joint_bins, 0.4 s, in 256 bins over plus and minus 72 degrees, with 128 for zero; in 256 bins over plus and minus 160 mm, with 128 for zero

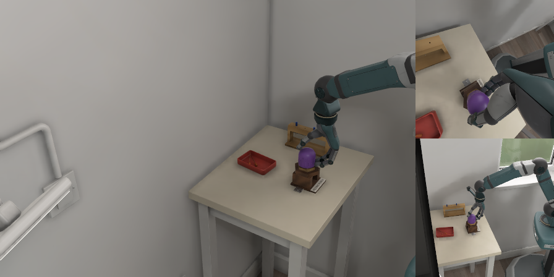R joints -6 20 99 60 148, 574 59 104, 48 37 -80, -63 -49 -60, 56, tips 17 5 125, 21 75 125, 4 77 126. Torso joints 473. Camera -292 991 923, 72 -46 -51, -57 -82 -5

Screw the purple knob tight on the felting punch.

133 134 119 131 49 166 127 133 128 128 132 128 128 131 128 128
